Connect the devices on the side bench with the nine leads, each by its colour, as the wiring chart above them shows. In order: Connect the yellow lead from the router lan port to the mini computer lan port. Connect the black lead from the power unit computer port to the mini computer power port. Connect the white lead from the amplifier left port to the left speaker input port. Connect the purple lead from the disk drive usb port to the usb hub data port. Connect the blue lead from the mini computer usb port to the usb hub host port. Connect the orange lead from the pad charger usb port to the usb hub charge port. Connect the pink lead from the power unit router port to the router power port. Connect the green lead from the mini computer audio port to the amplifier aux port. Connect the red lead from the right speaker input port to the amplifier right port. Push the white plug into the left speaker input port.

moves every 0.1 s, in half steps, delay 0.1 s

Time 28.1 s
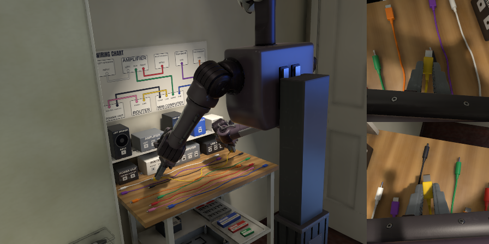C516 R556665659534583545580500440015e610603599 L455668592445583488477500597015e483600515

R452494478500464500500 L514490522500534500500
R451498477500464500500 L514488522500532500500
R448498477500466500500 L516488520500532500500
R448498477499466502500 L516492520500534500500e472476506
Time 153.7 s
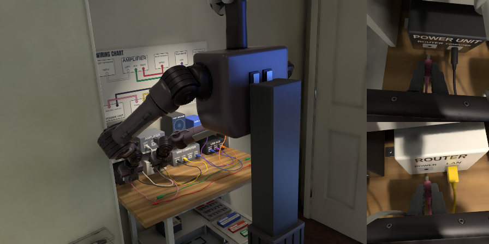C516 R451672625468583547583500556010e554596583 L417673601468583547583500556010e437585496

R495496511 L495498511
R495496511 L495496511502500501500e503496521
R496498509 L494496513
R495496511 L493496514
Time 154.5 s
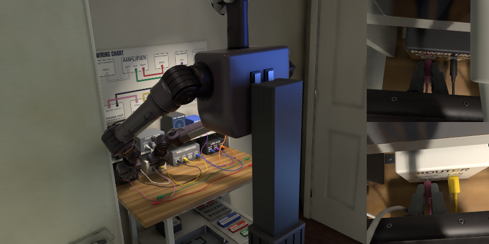C516 R449672628470583546583499556010e547592582 L415672605469583546583500555010e438584502

R488492521
R488492521
hold
hold
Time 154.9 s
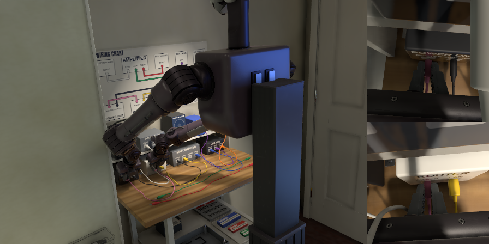C516 R448671629470584546582499557010e545590582 L415672605470584545583500555010e439584503

hold
R493494514 L491494511
L494496508
L489494517
L483492525
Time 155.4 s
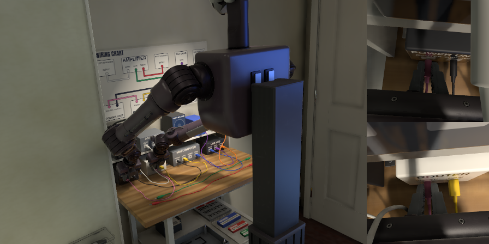C516 R448671629470584545583499556010e545590582 L415673605469583546583500556010e438584502

L481490525
L483490522
hold
hold
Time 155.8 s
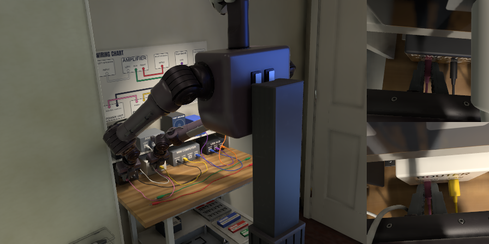C516 R448671629470584545582499557010e545590582 L414673606470584545583500555010e439584504

R497496508502500501500 L493494510503498502500
R501498503500500500511 L500498500502500501511
R502498501 L503498499
R502498501 L503498499500500500500
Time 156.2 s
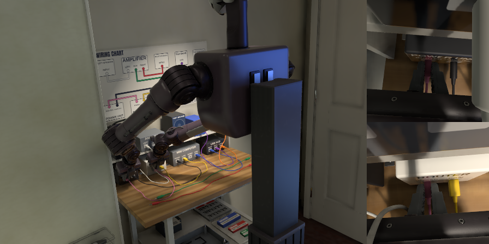C516 R448672629471584545582499557010e545590582 L414673606470584545583500555010e439584503

hold
hold
hold
R508494496 L506494494
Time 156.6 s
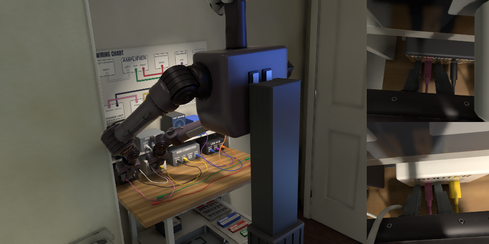C516 R448672629470584545583499556021e546591582 L414673606470584545583500555021e438584503

R516482479 L515484481
R529470464500502500500 L525472466500498500500
R552472455500510500500 L530470455500490500500e486492464
R568478452500518500497 L533476455500482500497
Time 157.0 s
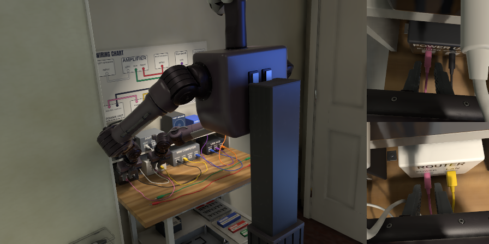C516 R451668625470584546583499556021e553595583 L417670602470584545583500556021e437583497

R584488453500526500500 L531488458500474500500
R592496456500532500500 L527494463500468500500
R595500458498534499500 L526496465497468501500
R596498461498534499500 L526496465497468501500
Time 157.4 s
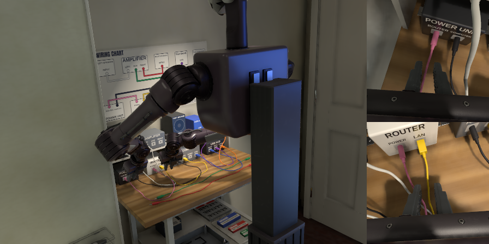C516 R468665615479584550592499540020e569602584 L423666592462584539571499571018e436584490

R598498476498536499500 L529498464500468500500
R597498495500536500500 L528496461500468500500
R597500517501536498500 L528496461500468500500
R596500536499536497500 L527496463498468499500e522524496
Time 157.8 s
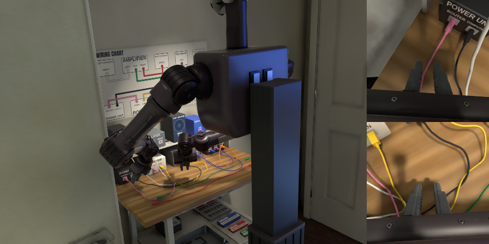C516 R492665610494585553599500512018e582603586 L430666583453585526548500587018e440589487

R594500546498534499500 L529496464498468499500e527528496
R594500551500534500500 L529496464500468500500
R594500551500534500500 L531498465500468500500
R594498551500534500500 L532496466500468500500
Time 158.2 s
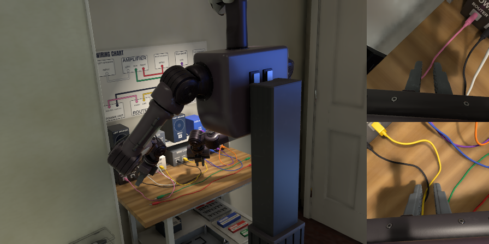C516 R512665621508585552599499485018e595603587 L436665575449585514526500597018e446595485

R593498548500534500500 L536498468498468499500
R592498550500534500500 L538498472498468499500
R592500550500534500500 L540498476500470500500
R591500547500532500500 L541498479500470500500
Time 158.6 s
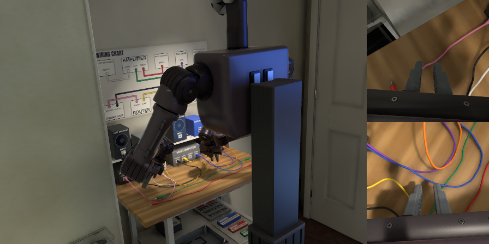C516 R533665632521585547592500460018e605602585 L444665569448586500501500600018e456602483

R590500546500532500500 L539500481500468500500
R590498548500534500500 L540502483500468500500
R589500547500534500500 L540506491500468500500
R584502544500532500500 L540510498500468500500
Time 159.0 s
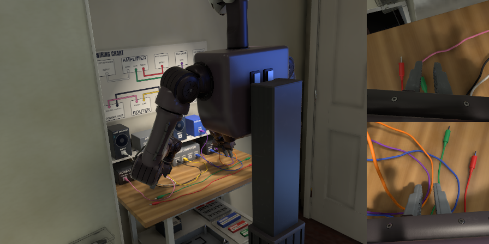C516 R553665643532586540578500438018e612603580 L453665565450586488476500597018e463606485

R577508540500528500500 L536514507500468500500
R569514537500526500500 L533518512501468498500
R560520533500526500500 L533520515501470498500
R550520526500522500500e489506498 L532518514501472498500
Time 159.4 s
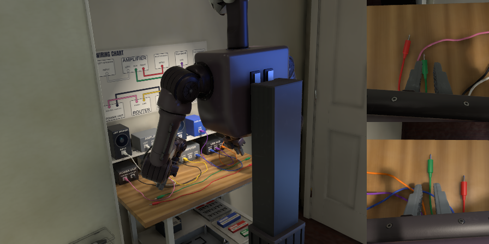C516 R568667652539586532565500424018e612605576 L460668567454586477456500590018e470609492

R527512513e496502499 L519510508500482500500
hold
hold
hold
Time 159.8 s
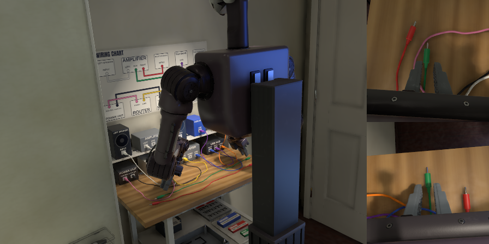C516 R575671656542586528557499418018e611605575 L464671570458586471444500583018e473609498

R499498497500502500500
hold
hold
L499500497
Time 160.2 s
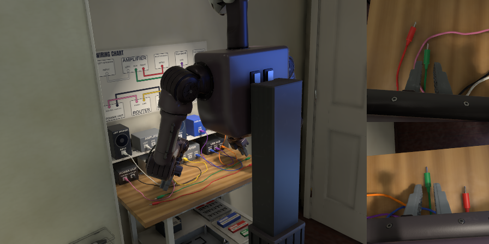C516 R575671656542586528556499417018e611605576 L464671569458586471444500583018e473609497

hold
hold
R504502501504498498500 L472500477501500503500
R509506504505498496500 L446500459499498504500
R511506505503498495500 L436502452498498503500
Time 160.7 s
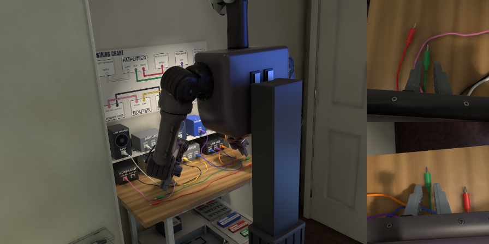C516 R575671656542586528556500417018e611605576 L464671569458586471444500583018e472609496

R511506505503498495500 L437502453497500505500
R509506504505498496500 L444508455497500505500
R508506506505498496500 L451514462498498503500
R507508504 L474526478
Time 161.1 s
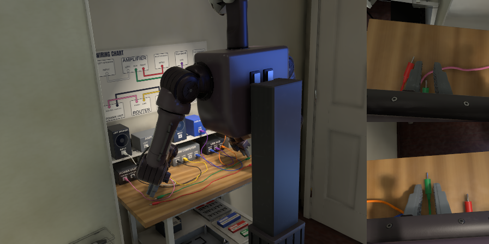C516 R578673658545583532558500418018e612604577 L448673558455583469443500582018e466608487

R504508501501500498500 L496532495
R503508499 L517522511
R503508499 L532506521
R501506498 L537498524
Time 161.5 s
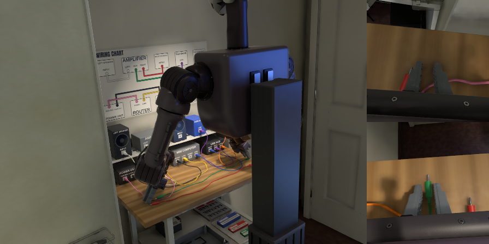C516 R579675659546582533558500419018e612604577 L446678556454583468443500582018e465607487

R499506497 L538498523
R501504496 L539500521
R501502496 L536500522
R499502497 L531500518
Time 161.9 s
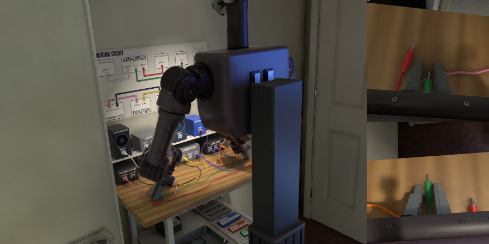C516 R579677659546582533558500419018e611605577 L455678562454583468443500582018e468608493

R499502497 L524500514
R499500497 L513498506
hold
R499498497
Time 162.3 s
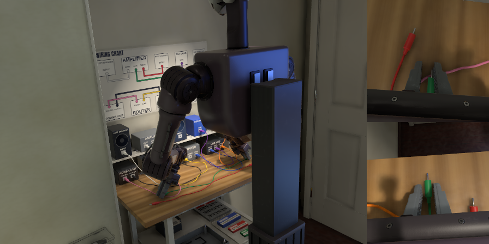C516 R579678659546582533558500419018e611605577 L459679565454583468443500582018e470608497

R499498497500500500482 L499500497500500500482
hold
hold
hold
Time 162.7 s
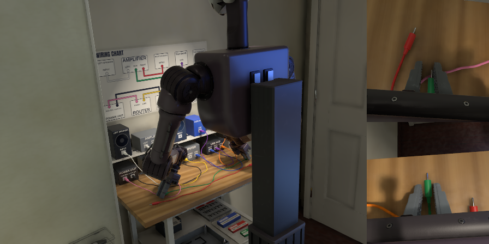C516 R579678658546582533558500419016e610605577 L460678565454583468443500582016e470608497

hold
hold
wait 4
R498496496 L501500496
hold
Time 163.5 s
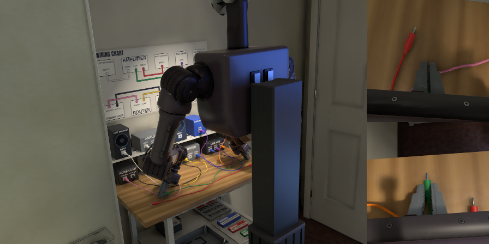C516 R579678659546582533558500419010e610605577 L460678566454583468443500582002e470608497

R498498496
hold
hold
L501500496500500500517
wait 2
L499498497
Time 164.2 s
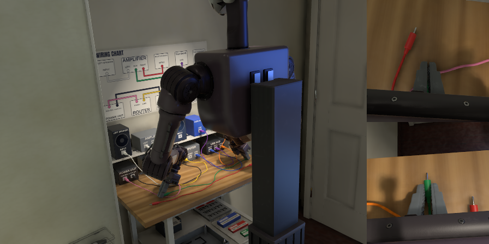C516 R578678658546582533558500419010e610605577 L460679565454583468443500582002e470608497

hold
hold
L500496500
L506482502
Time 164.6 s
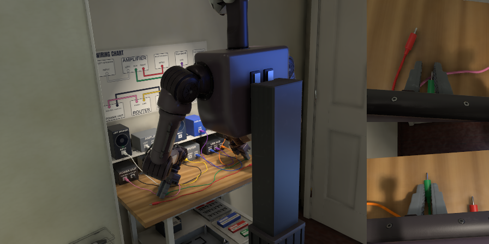C516 R578678658546582533558500419010e610605577 L460679565454583468443500582019e470608497

L513466506501500498500e513504506
L526470515502496497500
L537480524503492495500
L542486531504490493500
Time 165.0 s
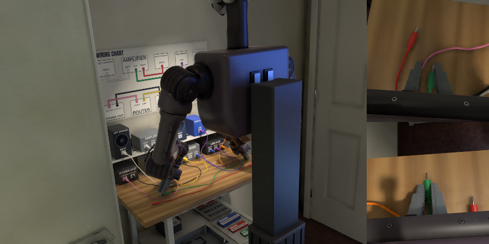C516 R578678658546582533558500419010e610605577 L463674567456584468442500581019e473609498

L540490529504492493500
L525494517
L508496503501498498500
hold
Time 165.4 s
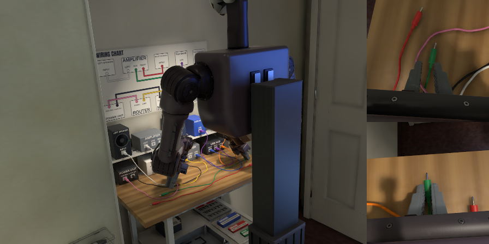C516 R579678658546583533558500419010e610605577 L471671574461586468437500578019e477609504

hold
L482510491498512506500
L467520485496522509500
L466524487496518507500
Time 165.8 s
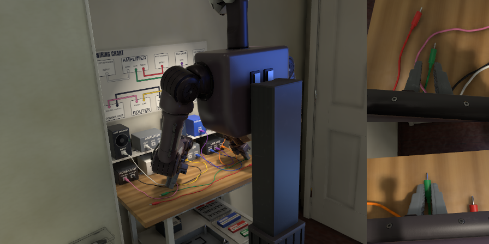C516 R578678658546582533558500419010e610605577 L470672573458585469440500580019e476609503

L477524492497512505500
L490520493
L498516496
hold
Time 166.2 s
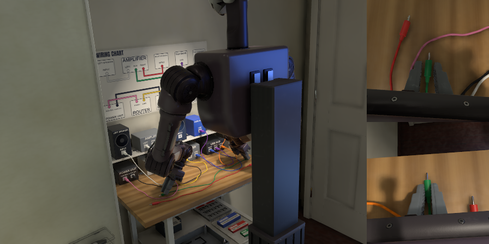C516 R578678658546582533558500419010e610605577 L464677571452583471448500585019e472608502

hold
L499500497500502500481
hold
L499498497
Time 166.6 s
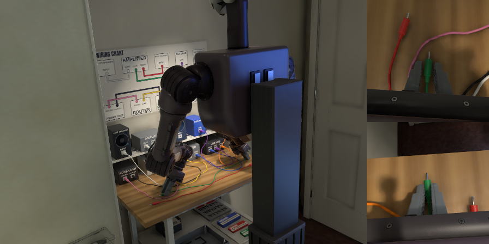C516 R579678658546582533558500419010e610605577 L464679571452583471448500586019e472608503

hold
hold
hold
hold
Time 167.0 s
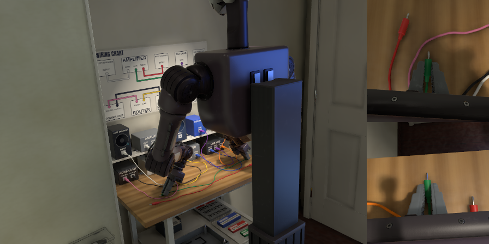C516 R578678658546582533558500419010e610605577 L464679571452583471449500586011e472608503

hold
R501474481 L511476505
R501452462500496500500 L521452512500502500500
R495450446500484500500 L518446519502514501500
R486460438501472498500 L509452523500526500500
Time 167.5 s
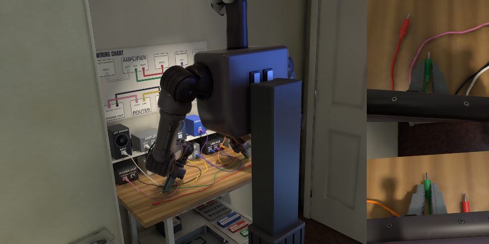C516 R578673655545583534559500419010e615603576 L467674573451583472449500586011e473608503

R478468435501468498500 L501460524500530500500
R472474438500466500500 L497466527500532500500
R466478443500466500500 L497470527500532500500
R460482449500466500500 L497468527500532500500
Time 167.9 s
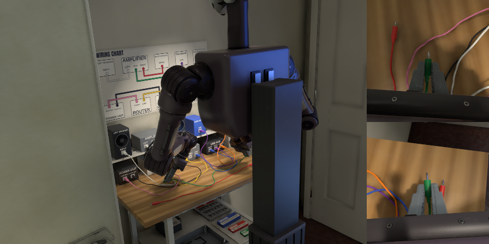C516 R574665641536582544577501436010e629597574 L468664579446582483470500595011e470607504

R450486457500466500500 L497468527500534500500
R440490460500466500500 L498468525500534500500
R434494465498466499500 L498468525500534500500
R429498469497466501500 L498468525500532500500
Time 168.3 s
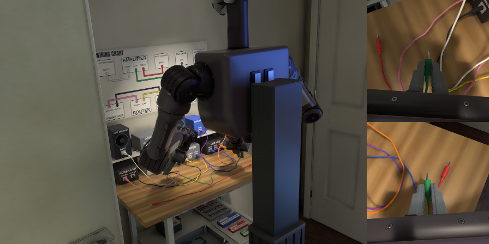C516 R563662631523582552591500458010e632591580 L467658585444583497495500600011e467605504

R427500468499466502500 L498470525501532498500
R426498467502464501500 L498470525500534500500
R427498473500464500500 L497470527500534500500e490494508
R427500480499466502500 L498470528500532500500
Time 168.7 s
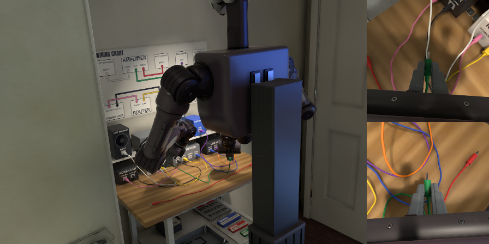C516 R550662625511582556598500481010e627590587 L467652591445583510518500598011e463604504

R430502489499466502500 L498470528500532500500
R434502502500466500500 L498470528500534500500
R440504515500466500500e482518488 L498470528501534498500
R441504528500464500500 L499470526501532498500
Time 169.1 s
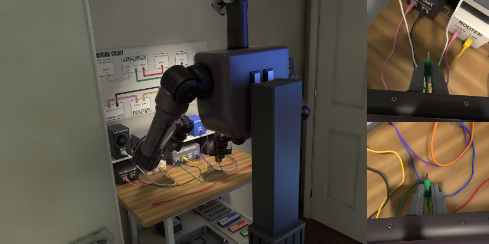C516 R532663623494582556599500511010e622594588 L466644599450583526546500589011e461602505

R443504539499464502500 L499470526500532500500
R446508545499466502500 L498470528500534500500
R447508551502466501500 L499470526500534500500
R447508554502466501500 L497472529502532501500
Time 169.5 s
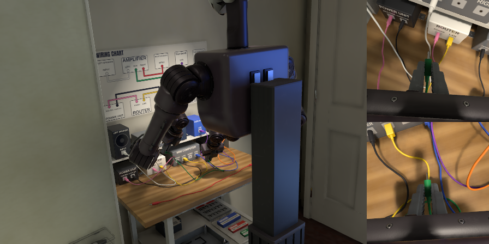C516 R519665631479583552593500537010e617598584 L466638605459583538567500574011e458600506

R449512558500474500500 L488484540500528500500
R456518559500482500500 L477498549500522500500e467464535
R466518559 L471510550501512498500
R474518553499498502500e453498524 L469516547
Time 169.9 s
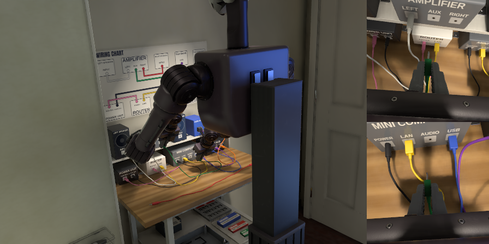C516 R508668644469582547583500555010e607601587 L463635615467583546582500558011e453595510

R486512543 L474512538
R496504535 L481502528
R498500518 L491498513
hold
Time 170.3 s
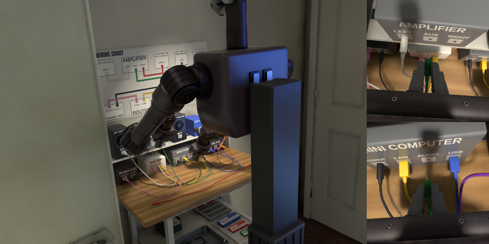C516 R504672654468583546583501556010e599600591 L457638623469583546582500557011e451591516

R501496498
hold
hold
hold
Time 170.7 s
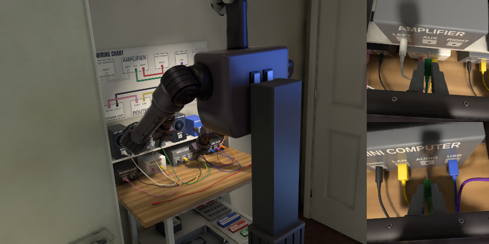C516 R503671656468582547583501556010e599600591 L457638625469583547582499557011e450590516

hold
R500498500
hold
R501498498
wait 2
R498498506501500498500 L495496504499502502500
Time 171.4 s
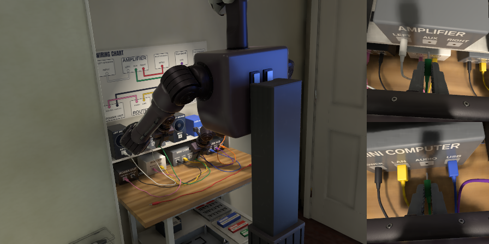C516 R503672656468582547583501556010e598600591 L457638625469583546582499557011e450590516

R494498513 L491496511
R491498513 L491496511
R493498510 L492498509
R494498508 L492498509502500501500
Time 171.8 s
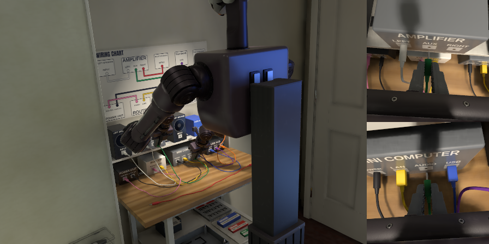C516 R502672659468582547583500556010e596600592 L455638627468583546583501556011e451589518

R492496509 L489498512
R489496512 L487496516
R488494518 L485494519
R490494515502500501500 L484494520
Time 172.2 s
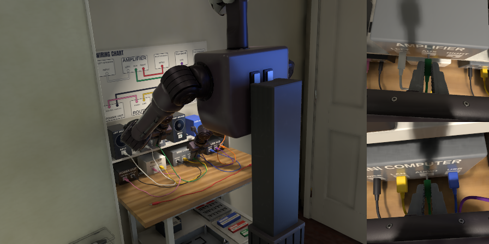C516 R501672661469583546583500556010e593599593 L453638629468583546583501556011e451588520

R492496512 L483494522
R490494515 L482494519
R487492520
R486492522
